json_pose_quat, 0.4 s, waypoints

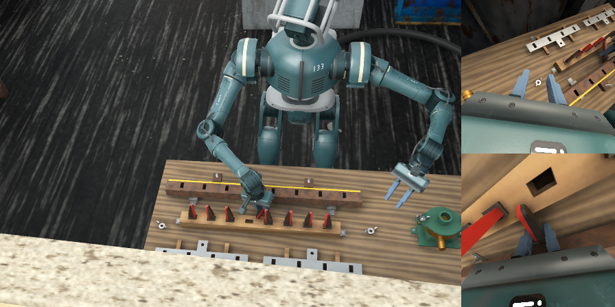R 521 -113 26, -8 17 -98, -27 -95 -14, 25. L 556 337 206, 54 -46 -70, -65 -76 0, 35. Base. Camera 1478 8 1589, -61 -14 -78, -14 99 -7
{"right": {"position": [0.521, -0.113, 0.026], "rotation": [0.077, -0.987, 0.132, 0.053], "gripper": 0.025}, "left": {"position": [0.556, 0.337, 0.206], "rotation": [0.132, 0.866, -0.318, 0.362], "gripper": 0.035}, "base": [0.000, 0.000, 0.000]}

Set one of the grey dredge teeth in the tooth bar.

{"right": {"position": [0.534, -0.117, 0.040], "rotation": [0.094, -0.987, 0.128, -0.038], "gripper": 0.001}}
